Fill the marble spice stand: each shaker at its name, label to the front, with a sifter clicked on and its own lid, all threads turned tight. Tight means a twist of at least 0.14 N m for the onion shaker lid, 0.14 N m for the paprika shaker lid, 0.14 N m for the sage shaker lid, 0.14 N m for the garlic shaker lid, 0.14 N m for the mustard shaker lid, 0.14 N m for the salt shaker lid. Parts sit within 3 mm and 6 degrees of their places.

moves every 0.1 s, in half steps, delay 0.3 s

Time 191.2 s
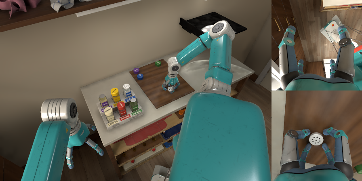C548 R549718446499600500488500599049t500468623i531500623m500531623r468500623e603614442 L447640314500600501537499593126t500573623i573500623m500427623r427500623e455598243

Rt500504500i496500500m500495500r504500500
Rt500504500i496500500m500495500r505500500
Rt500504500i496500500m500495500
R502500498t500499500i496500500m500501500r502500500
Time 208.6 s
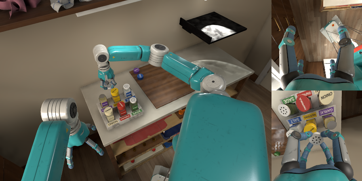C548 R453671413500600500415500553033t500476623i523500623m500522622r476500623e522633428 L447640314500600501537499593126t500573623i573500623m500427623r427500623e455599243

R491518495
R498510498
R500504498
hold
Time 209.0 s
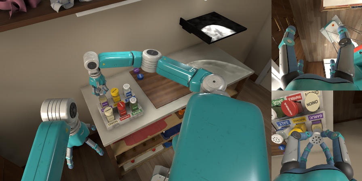C548 R443675406500600499413500548033t500476623i523500623m500522622r476500623e514634419 L447640314501600501537499593126t500573623i573500623m500427623r427500623e455599243

Rm500481491r517501493
hold
hold
hold
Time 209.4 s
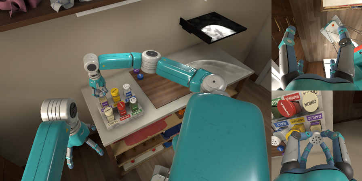C548 R443677406500600499413500549033t500476623i523500623m500522622r476500623e514635419 L447640314501600501537499593126t500573623i573500623m500427623r427500623e455599243

hold
hold
R504496501
hold
R502496498
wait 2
R502506498t500513494i485501494r517501493
R504514499
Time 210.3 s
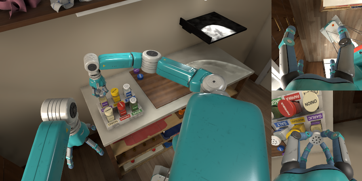C548 R443677406500600499413500549033t500476623i523500623m500522622r476500623e514635419 L447640314501600501537499593126t500573623i573500623m500427623r427500623e455599243

R504520499502498500500
R502520500
R500518498500500500500
R500516498
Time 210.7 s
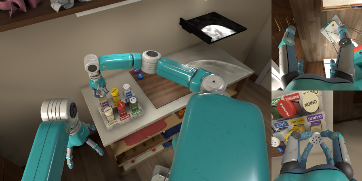C548 R443680406500600500413500549033t500476622i523500623m500522622r476500623e514636419 L447640314501600501537499593126t500573623i573500623m500427623r427500623e455599243

hold
hold
R502498498
hold
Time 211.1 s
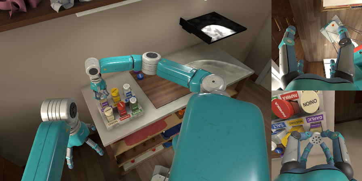C548 R443684406500600500412500548033t500476622i523500623m500522622r476500623e514638419 L447640314501600501537499593126t500573623i573500623m500427623r427500623e455599243

R502500500t500516492i479501490m501476487r521501490
R502504500t500527484i465501477m501463473r535501477
R502508500t500534476i457501464m500456460r544501464
R502512500t500534475m500456459r544501463
R502516500
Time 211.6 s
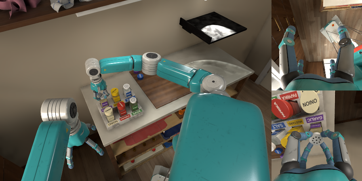C548 R443684406500600500412500548032t500477622i523500623m500522622r477500622e514638419 L447640314501600501537499593126t500573623i573500623m500427623r427500623e455599243

R502518500m500456460r543501464
R502522500t500533476
R502528500
R502532500t500532477i457500463m500457463r543500463
R502534500
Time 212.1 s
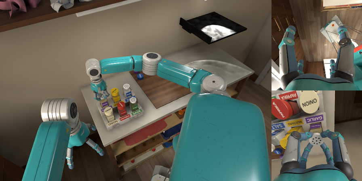C548 R443685406499600500412499548031t500478621i522500622m500522621r477500622e514639419 L447640313500600501537499593126t500573623i573500623m500427623r427500623e455599243

R502538500
R502542500
R500500502500500498500
hold
hold
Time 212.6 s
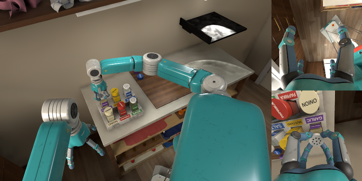C548 R443685406498600500412499548031t500478621i521500621m500522621r477500621e515639420 L448639313500600501537499593126t500573623i573500623m500427623r427500623e455599243

hold
hold
R500504500
R500498500
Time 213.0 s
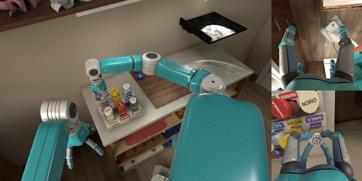C548 R443685406499600500412499548031t500478621i522500621m500522621r477500621e515639420 L447640314501600501537499593126t500573623i573500623m500427623r427500623e455599243

hold
hold
hold
R502498500
hold
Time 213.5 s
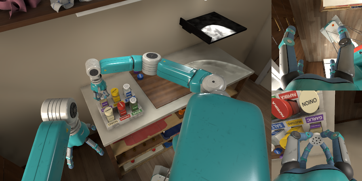C548 R443685406499600500412499548031t500478621i522500621m500522621r477500621e514638419 L447640314501600501537499593126t500573623i573500623m500427623r427500623e455599243

hold
hold
Rt500527483i462500472m500462472r538500473
Rt500511496i483500493m500483493r517500493
Rt500499500i500500501m500500501r500500501
Rt500498500i501500500m500502500r499500500
Rt500498499i502500499m500503499r498500499
Ri501500499r499500499
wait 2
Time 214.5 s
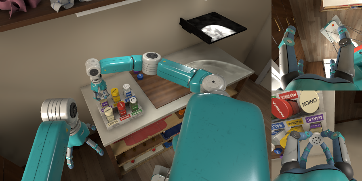C548 R443684406499600500412499548035t500475622i524500623m500524623r475500623e515638420 L447640314501600501537499593126t500573623i573500623m500427623r427500623e455599243

R500494498t500498500i502500500m500502500r498500500
R502486498t500497500
R504472501t500496501i505500500m500504501r496500500
R511456510500504500500t500494502i508500501m500508502r493500501
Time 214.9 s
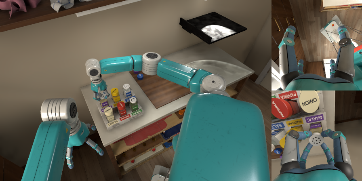C548 R443685406499600500412499548038t500474621i525500622m500526621r474500622e515638420 L447640314501600501537499593126t500573623i573500623m500427623r427500623e455599243

R519444519500510500500t500494502i508500501r493500501
R533452537500520500500t500495501m500506501r494500501
R545470553500528500500
R558492571500536500500i502500500m500502500
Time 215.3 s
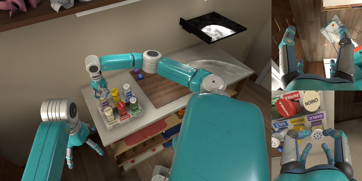C548 R444678407500600500413500550048t500469622i530500622m500531623r469500622e515636420 L447640314501600501537499593126t500573623i573500623m500427623r427500623e455599243

R567504583500542500500t500499500
R572518589500548500500r499500500
R575526592500550500500
R577534594500550500500
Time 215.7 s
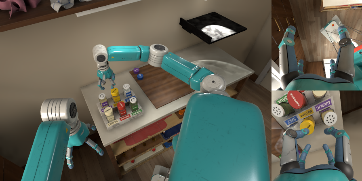C548 R454674420500600500427499568056t500465623i535500623m500535623r465500623e523633429 L447640314501600501537499593126t500573623i573500623m500427623r427500623e455599243

R577536596500550500500
R575538594500550500500
R575542592500552500500
R573546592500552500500
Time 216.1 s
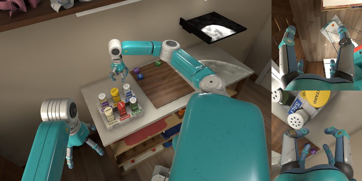C548 R470680441500600500457499590057t500465623i535500623m500535623r465500623e540636441 L447640314501600501537499593126t500573623i573500623m500427623r427500623e455599243

R571548591500550500500
R566550585500546500500
R560552573500542500500
R546552555500532500500
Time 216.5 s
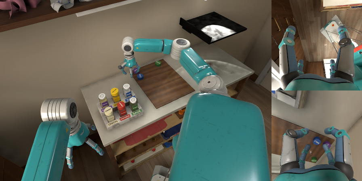C548 R485690461500600500494500600057t500465623i535500623m500535623r465500623e556638447 L447640314501600501537499593126t500573623i573500623m500427623r427500623e455599243

R533548539502520500500
R519536521
R509522509500502500500
R504510503
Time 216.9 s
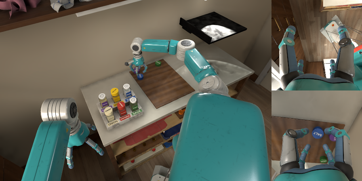C548 R497702475500600500522500598057t500465623i535500623m500535623r465500623e564641449 L447640314501600501537499593126t500573623i573500623m500427623r427500623e455599243

R502504500
hold
hold
R500498498
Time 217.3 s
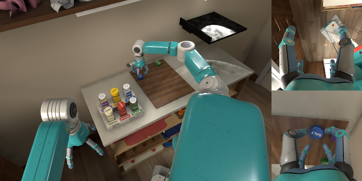C548 R498707478500600500524500597057t500465623i535500623m500535623r465500623e565644449 L447640314501600501537499593126t500573623i573500623m500427623r427500623e455599243

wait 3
R500510500
R500526500
R500534498
R500532498502500500500
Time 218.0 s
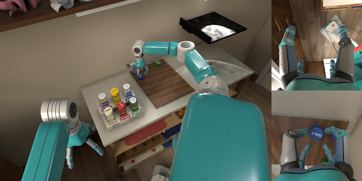C548 R498707477500600500524500597057t500465623i535500623m500535623r465500623e565644449 L447640314501600501537499593126t500573623i573500623m500427623r427500623e455599243

R502524498
R502514498
hold
R500500500
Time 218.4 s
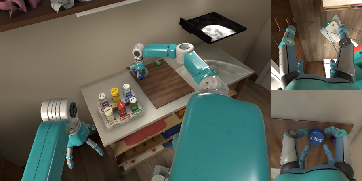C548 R498714477500600500524500597057t500465623i535500623m500535623r465500623e564647448 L447640314501600501537499593126t500573623i573500623m500427623r427500623e455599243

Rt500503500i496500500m500496500r504500500
Rt500504500m500495500r505500500
Rt500504500i496500500m500495500
Rt500504500i496500500m500495500r505500500
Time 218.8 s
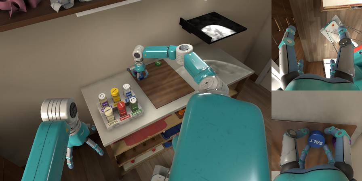C548 R498716477500600501524499597057t500465623i535500623m500535623r465500623e563648448 L447640314501600501537499593126t500573623i573500623m500427623r427500623e455599243

Rt500504500i496500500m500495500r505500500
Rt500504500i496500500m500495500
Rt500504500i496500500m500495500r505500500
Rt500501500i499500500m500498499r502500500
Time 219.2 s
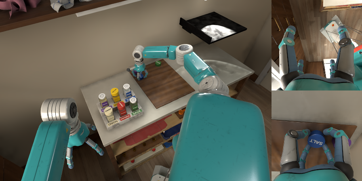C548 R498716477500600501524499597048t500469623i531500623m500530623r469500623e563648448 L447640314501600501537499593126t500573623i573500623m500427623r427500623e455599243

Rt500509497i487500496m500486495r514500495
Rt500517493i475500489m500474488r525500488
Rt500523489i468500483m500468482r532500482
Rm500469483r530500483
Rm500471484r529500485
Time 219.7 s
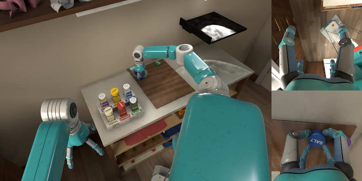C548 R498716477500600501524499597043t500471623i529500623m500528623r472500623e563648448 L447640314501600501537499593126t500573623i573500623m500427623r427500623e455599243

Rr528500485
hold
R502494498
R501480496
R499460494500496500500
R493434479498478500500
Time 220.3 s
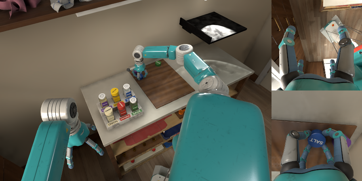C548 R498716477500600501524499597040t500472623i528500623m500525622r475500622e563648448 L447640314501600501537499593126t500573623i573500623m500427623r427500623e455599243

R488416460498456500500
R479408438500430500500
R473408421500408500500
R467410408498396500500
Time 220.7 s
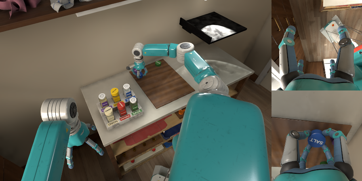C548 R497709475500600500517500598040t500472623i528500623m500525622r475500622e564645448 L447640314501600501537499593126t500573623i573500623m500427623r427500623e455599243

R464416400498392498500
R463422395498392498500
R463426394498394500500
R463436395498398500500
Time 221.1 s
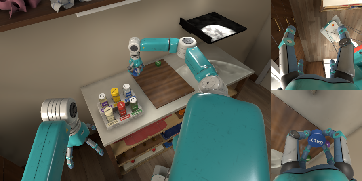C548 R491689459499600500456500590040t500472623i528500623m500525622r475500622e564637449 L447640314501600501537499593126t500573623i573500623m500427623r427500623e455599243

R464450402500408500500i469499484m501471485r528499486
R469476419500430500500i469499484m501471485r528499486
R477500438498452500500i469499484m501471485r528499486
R489514464498476498500i469499483m501471484r528499485
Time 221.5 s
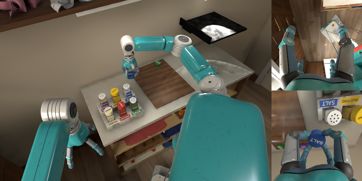C548 R483674437500600500405500532040t500472623i528500623m500525622r475500622e555633447 L447640314501600501537499593126t500573623i573500623m500427623r427500623e455599243

R496516485500492500500i469499483m501471485r528499486
R501512496i469499483m501471485r528498486
R502506498i469498483m502471485r528498486
Ri469498483m502471485r528498486
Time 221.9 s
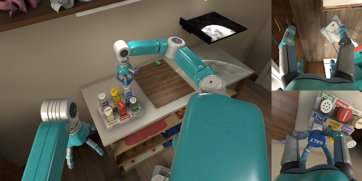C548 R478673423500600500400500493040t500472623i528500623m500525622r474500622e546634444 L447640314501600501537499593126t500573623i573500623m500427623r427500623e455599243

Ri469498483m502471485r528498486
Ri469498483m502471485r528498486
Ri469498483m502471485r528498486
Ri469498483m502471485r528498486
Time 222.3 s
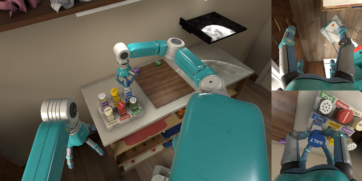C548 R478675423500600500400500493040t500472623i528500622m500525622r474500622e546635444 L447640314501600501537499593126t500573623i573500623m500427623r427500623e455599243

Ri469498483m502471485r528498486
Ri469498483m502471485r528498486
Ri469498483m502471485r528498486
Ri469498483m502471485r528498486
R499500504i469498483m502471485r528498486
R499502508t500522489i469498483m502471485r528498486
R499502508i469498483m502471485r528498486
R501504504i469498483m502471485r528497486
R502506500i469497483m502471485r528497486
R502506500i469497483m502471485r528497486
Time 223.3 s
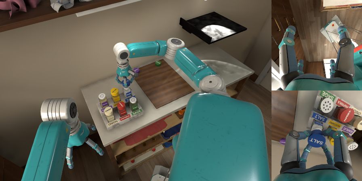C548 R478676424500600500400500493040t500472622i528500622m500525622r474500622e547635444 L447640314501600501537499593126t500573623i573500623m500427623r427500623e455599243

R502506500i469497483m503471485r528497486
R502508500i469497483m503471485r528497486
R502508498i469497483m503471485r528497486
R500508498i469497483m503471485r528497486
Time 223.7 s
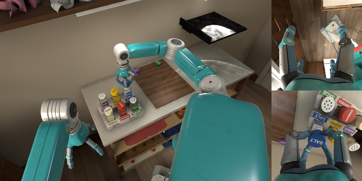C548 R477677424500600500400500493040t500472622i528500622m500525622r474500622e547636444 L447640314501600501537499593126t500573623i573500623m500427623r427500623e455599243

R500508500i469497482m503472485r528497486
R502508500i469497482m503472485r527497486
R502508498i469497482m503472485r527497486
R502506498i469497483m503472485r527497486
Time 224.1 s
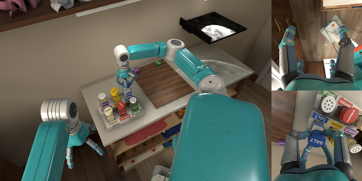C548 R477680424500600500400500493040t500472622i528500622m500525622r474500622e547637444 L447640314501600501537499593126t500573623i573500623m500427623r427500623e455599243

R502506500i469497483m503472485r527497486
R502506500i469497483m503472485r527497486
R502508498i469497483m503472486r527497487
R502508498i469497483m503472485r527497486
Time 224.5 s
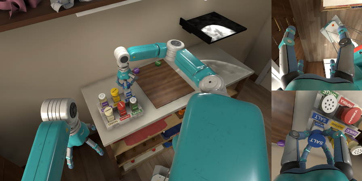C548 R477682424500600500400500493040t500472622i527500622m500526622r474500622e547638444 L447640314501600501537499593126t500573623i573500623m500427623r427500623e455599243

R502506500i469497483m503472486r527497487
R500502500i469497483m503472485r527497486
Ri469497483m503472485r527497486
Ri469497484m503472486r527497487
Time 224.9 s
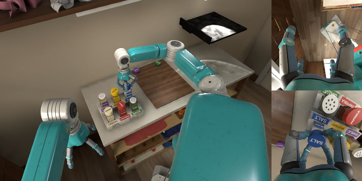C548 R478684424500600500400500493040t500472622i527500622m500525622r474500622e547639444 L447640314501600501537499593126t500573623i573500623m500427623r427500623e455599243

Ri469497483m503472486r527497487
R502502500500504500500i469497483m503472486r527497487
R502502500500524500500i469497483m503472486r527497487
R500502502500550500500i469497483m503472486r527497487
R500502502502578500500i469497483m503472486r527497487
R502502502502598500500i469497483m503472486r527497487
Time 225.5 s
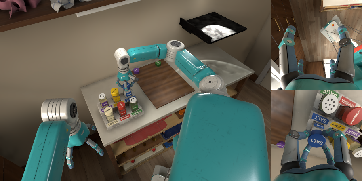C548 R478684424500600500400500500040t500472622i527500622m500525622r474500622e547639444 L447640314501600501537499593126t500573623i573500623m500427623r427500623e455599243

R502502502502606500500i469497483m503473486r527496487
R502502502502608500500i469497483m503473486r527496487
R504502503502608502500i469497483m503473486r527496487
R504502503502610502500i469497483m503473486r527496487
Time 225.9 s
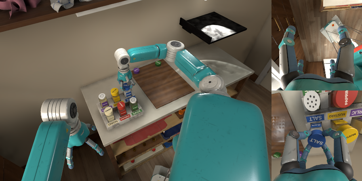C548 R478684424500600500421500561040t500472622i527500622m500525622r474500622e547639444 L447640314501600501537499593126t500573623i573500623m500427623r427500623e455599243

R502502502500610500500i469497483m503473486r527496487
R502502500500608500500i469496483m503473486r527496487
R502502500502608500500i468497482m503473486r527496487
R502502500502608500500i469496482m503473486r527496487
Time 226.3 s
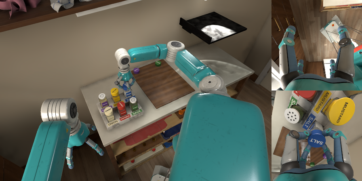C548 R478684424500600500478500598040t500472622i527500622m500525622r474500622e548640444 L447640314501600501537499593126t500573623i573500623m500427623r427500623e455599243

R502502500502608500500i468496482m503473486r527496487
R502502500502608500500i469496482m503473486r527496487
R502502500502608500500i469496483m503473487r527496487
R502502498502608502500i469496483m503473487r527496487
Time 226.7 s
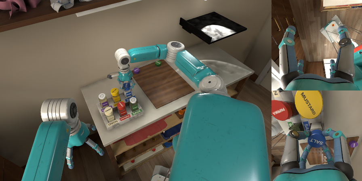C548 R478684424500600500554500584040t500472622i527500622m500526622r474500622e548640444 L447640314501600501537499593126t500573623i573500623m500427623r427500623e455599243

R502502498502608502500i469496482m503473486r527496487
R502502500502608500500i469496483m503473487r527496487
R502502500500610500500i469496482m503473486r527496487
R500502500500610500500i469496482m503473486r527496487
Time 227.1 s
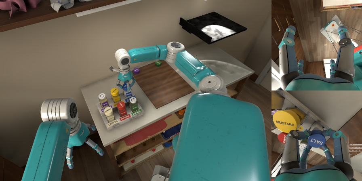C548 R478685424499600500598501522040t500472622i527500622m500526622r474500622e548641444 L447640314501600501537499593126t500573623i573500623m500427623r427500623e455599243

R500502500502608500500i469496483m503473487r527496487
R500502500502608500500i469496483m503473487r527496487e496514497
R500502502502608500500i469496483m503473487r527496487
R500502502502608500500i469496483m503473487r526496487
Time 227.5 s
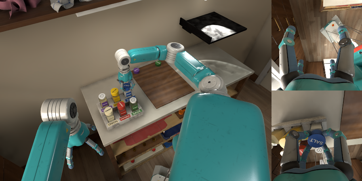C548 R478685423500600499584500446040t500472622i527500622m500526622r474500622e547642444 L447640314501600501537499593126t500573623i573500623m500427623r427500623e455599243

R500502502502608500500t500523489i469496483m503473487r526496487
R500502502500608500500i469496483m503473487r526496487
R500502502500608502500i469496483m504473487r526496487
R500502502502608500500t500522489i469496483m504473487r526496487
